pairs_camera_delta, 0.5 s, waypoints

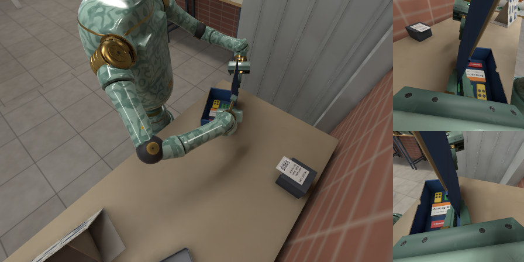R 169 -104 909, 29 -38 88, 96 10 -28, 8. L 211 -238 1002, -14 99 -8, -95 -11 29, 8. Base. Camera 836, -2 -58 -81

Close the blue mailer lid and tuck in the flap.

R: position x=-4 y=-1 z=+3 rotation rx=-1.0 ry=+3.9 rz=-1.4 grip=-8 | L: position x=-8 y=+2 z=+0 rotation rx=-1.4 ry=+3.0 rz=-2.1 grip=-1 | base forward=+0 left=+0 turn_left=+0.0
